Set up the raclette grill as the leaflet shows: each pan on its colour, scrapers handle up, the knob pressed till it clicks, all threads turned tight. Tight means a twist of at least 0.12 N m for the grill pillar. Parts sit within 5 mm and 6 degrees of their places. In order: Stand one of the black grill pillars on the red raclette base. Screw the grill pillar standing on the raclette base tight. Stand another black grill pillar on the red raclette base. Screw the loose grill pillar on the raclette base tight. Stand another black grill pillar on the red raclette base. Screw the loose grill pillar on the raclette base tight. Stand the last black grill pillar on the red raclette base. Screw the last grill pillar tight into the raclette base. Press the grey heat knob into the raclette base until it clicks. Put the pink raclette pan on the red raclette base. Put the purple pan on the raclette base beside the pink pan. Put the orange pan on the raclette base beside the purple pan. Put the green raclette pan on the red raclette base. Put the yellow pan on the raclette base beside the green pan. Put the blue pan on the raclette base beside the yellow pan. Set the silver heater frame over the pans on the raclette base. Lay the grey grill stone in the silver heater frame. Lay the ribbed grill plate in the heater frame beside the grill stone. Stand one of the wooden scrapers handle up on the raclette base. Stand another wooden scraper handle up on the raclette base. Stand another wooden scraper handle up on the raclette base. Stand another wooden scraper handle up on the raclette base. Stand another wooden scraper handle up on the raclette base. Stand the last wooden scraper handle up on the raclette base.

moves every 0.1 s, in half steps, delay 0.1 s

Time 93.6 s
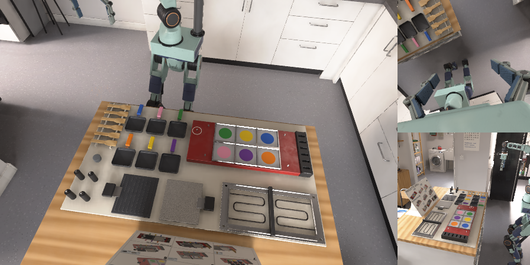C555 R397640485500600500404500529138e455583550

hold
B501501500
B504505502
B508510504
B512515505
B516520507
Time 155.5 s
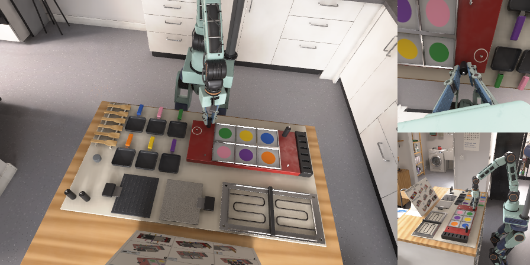C555 R518707407500600500401500488020e510584477

R500502500500616500500
R500502500500616500500
R500502500500616500500
R499502502500618500500
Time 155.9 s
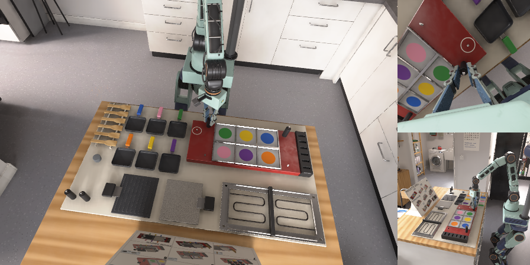C555 R518707407500600500428500569020e512584477

R499502502500616500500
R500502500502616501500
R500502500502616501500
R499502502500618500500
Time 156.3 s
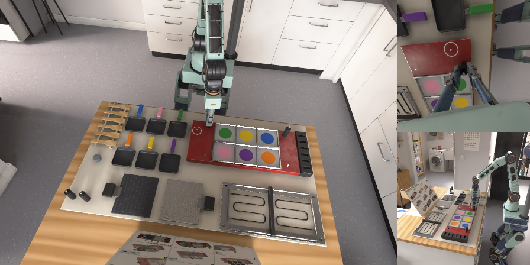C555 R518707407500600500508500600020e513584477

R499502502500618500500
R500502500502616501500
R500502500502610501500
R499502502500576500500
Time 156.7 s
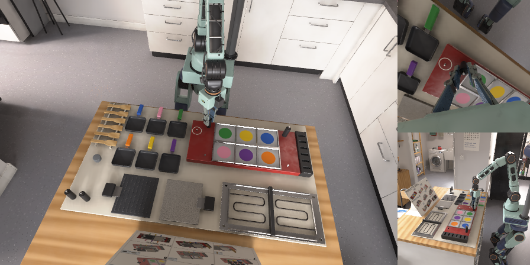C555 R518707407500600500583500556020e515584477

R499502502500538500500
R498502499500520500500
R499502502500518500500
R499502502502518501500e522502497
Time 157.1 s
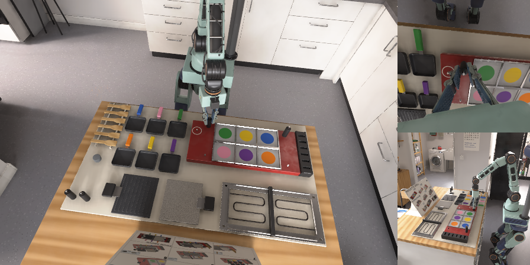C555 R518707407500600500598500520020e515584477

R499502502502516501500e539504499
R499504502502516501500e543504498
R499504502500518500500e543504498
R499504502502518501500e543506498
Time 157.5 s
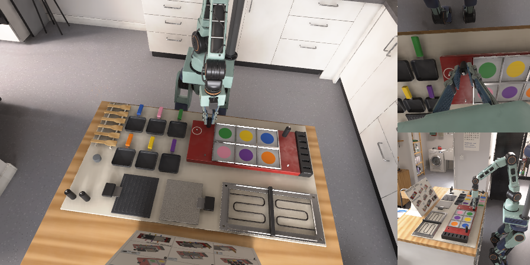C555 R518707407500600500600500506020e522585478

R497502501502514501500e537506498
hold
hold
R497502501500500500500
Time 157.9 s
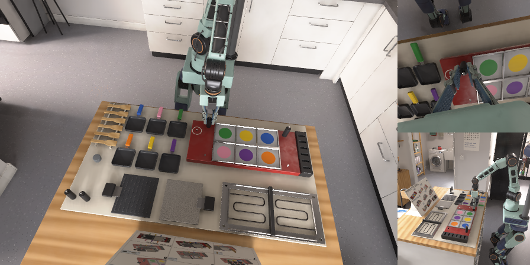C555 R518707407500600500600500496020e528586478

hold
hold
R500500500500500500500
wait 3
R500500500500500500510
R500500500500500500508
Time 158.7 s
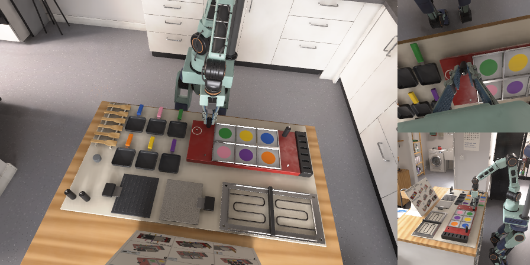C555 R518707407500600500600500495020e528586478

hold
hold
R500500500500490500500
R498500499500458500500
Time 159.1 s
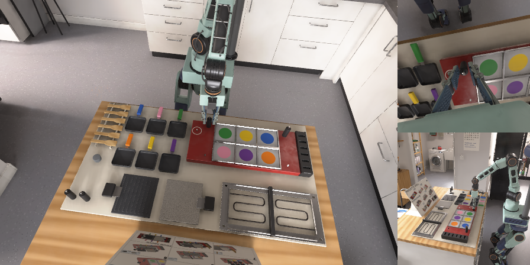C555 R518707407500600500600500496028e528586478

R498502499500424500500
R500502500500400500500
R500500500500388500500
R500498500500384500500
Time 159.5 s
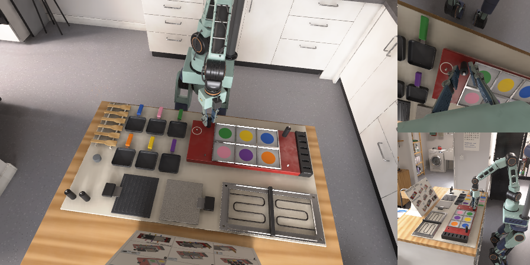C555 R517707407500600500584500554028e526585477

R500500500500382500500
R500500500500382500500
R500500500501384498500
R500500500501384498500
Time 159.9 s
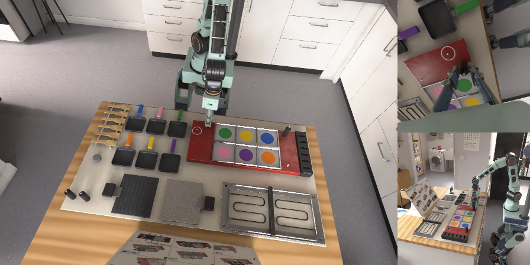C555 R517707407499600500511500599028e523585477

R500500500500384500500
R502500501500382500500
R500500500500384500500
R500500500500384500500
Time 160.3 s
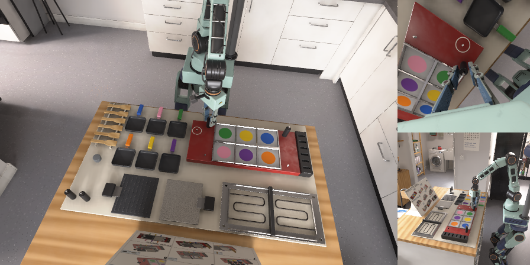C555 R518707407500600500429500571028e521585477

R500500500500386500500
R500500500500384500500
R500500500501382498500
R500500500501384498500
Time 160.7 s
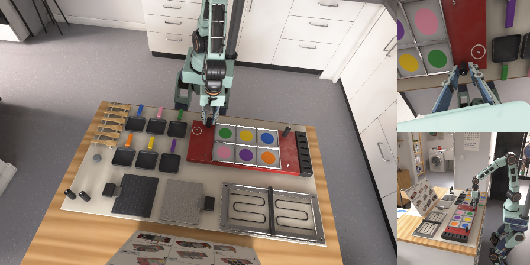C555 R517707407499600500400500501028e519585478

R500500500500384500500
R500500500500382500500
R500500500500382500500
R500500500500384500500
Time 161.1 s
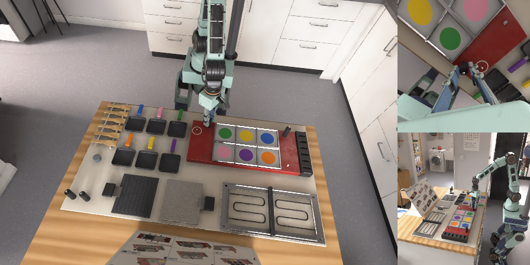C555 R517707407500600500445500417028e517584477

R500500500500382500500
R500500500500384500500e502500501
R500500500500382500500
R502500501500384500500
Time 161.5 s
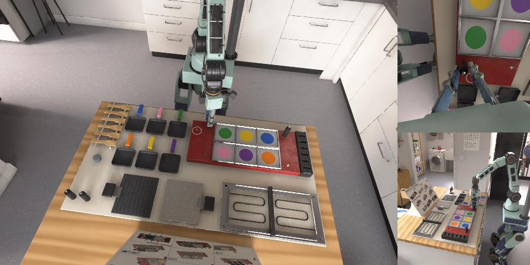C555 R518707407500600500531501405028e517585477

R498500499498386499500
R498500499501382498500
R499500502500392500500
R500500500500428500500
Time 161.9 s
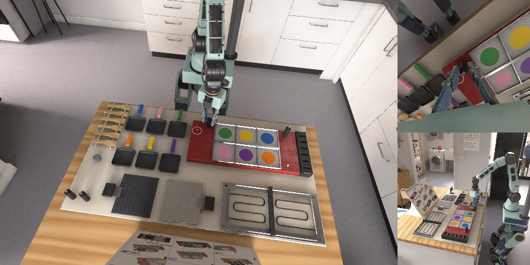C555 R517707407500600501593500463028e515585477

R500500500500466500500
R500500500500480500500
R500502500500482500500e485500499
R500502500500482500500e469500498
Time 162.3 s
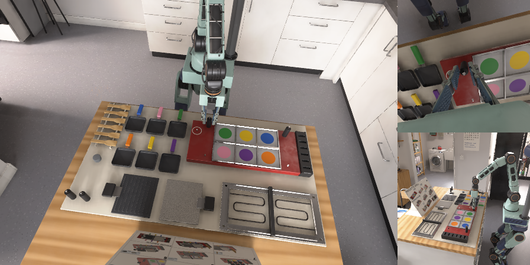C555 R518707407500600500600500492028e515584477

R499500502500482500500e461502497
R500500500501482498500e460502499
R500500500501484498500e461504497
R500500500500482500500e458506498
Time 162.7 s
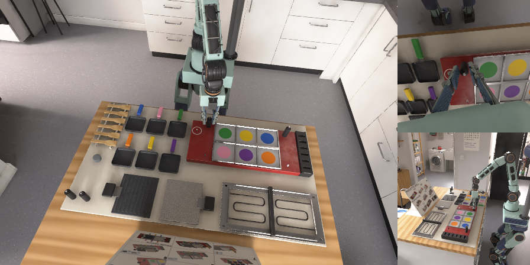C555 R517707407500600501600500505028e507585477

R502498501500486500484e466504499
R503498499
hold
hold
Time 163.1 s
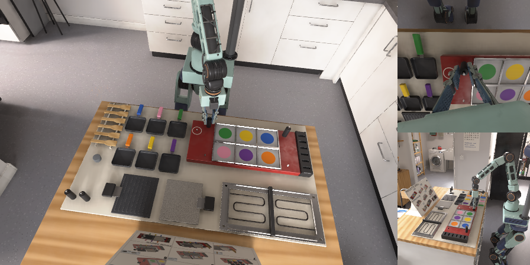C555 R518707407500600501599500513021e501586476

hold
hold
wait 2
R498500499498536499500
R498500499498576499500
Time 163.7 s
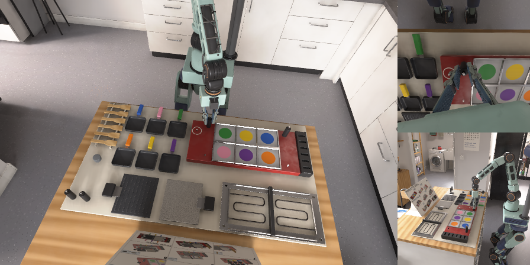C555 R518707407500600501599500513020e501586476

R498500499500598500500
R498500499500612500500
R498500499500618500500
R498502499500618500500
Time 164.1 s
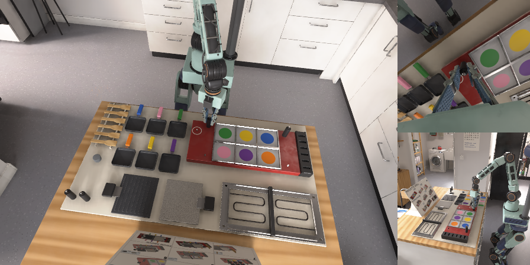C555 R518707407500600500585500447020e504585477

R498502499502616501500
R498502499502618501500
R497502501500618500500
R497502501501618503500
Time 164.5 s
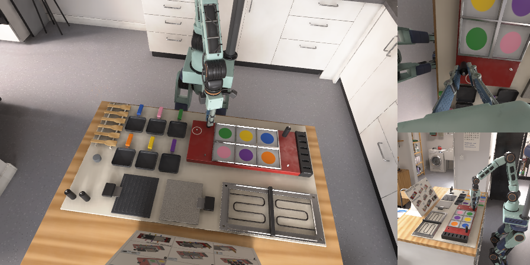C555 R518707407500600500511500401020e507585477

R497502501502616501500
R497502501502616501500
R497502501502616501500
R497502501502616501500
